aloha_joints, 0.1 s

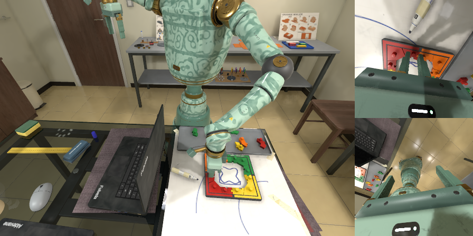R joints 121 39 -98 114 -103 110 -141, 387 -144 1207, 0 0 -100, 0 -100 0, 110. L joints 35 63 -62 77 90 -69 -14, 385 483 792, 0 0 -100, -72 -69 0, 20. Torso joints 409. Base. Camera 733 708 1390, -49 -60 -63, -76 65 -3
[0.606, 1.106, -1.079, 1.347, 1.572, -1.209, -0.252, 0.19, 2.108, 0.672, -1.703, 1.991, -1.793, 1.916, -2.465, 1.00, 0.409, 0.000, 0.000, 0.000]

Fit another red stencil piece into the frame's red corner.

[0.554, 1.263, -1.075, 1.557, 1.589, -1.192, -0.176, 0.21, 2.108, 0.672, -1.702, 1.992, -1.793, 1.916, -2.464, 1.00, 0.409, 0.000, 0.000, 0.000]
